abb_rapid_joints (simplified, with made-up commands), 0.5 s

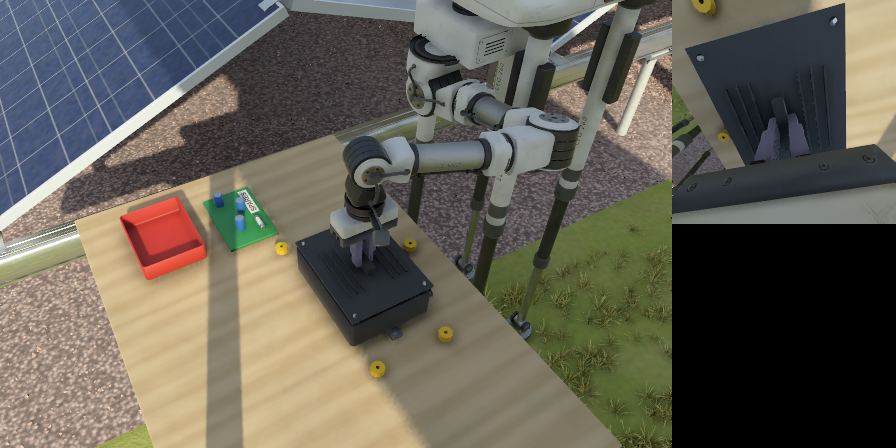R joints -92 103 79 105 75 97 76, 617 289 95, 0 0 -100, 100 -2 0, 13. Torso joints 557. Base. Camera 1036 902 914, -36 -61 -70, -86 51 0
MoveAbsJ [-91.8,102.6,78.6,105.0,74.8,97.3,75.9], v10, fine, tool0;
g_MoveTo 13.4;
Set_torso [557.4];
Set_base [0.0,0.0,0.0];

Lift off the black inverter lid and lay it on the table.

MoveAbsJ [-79.3,105.9,79.4,89.8,73.9,100.1,77.9], v200, fine, tool0;
g_MoveTo 6.5;
Set_base [-0.2,0.1,0.0];
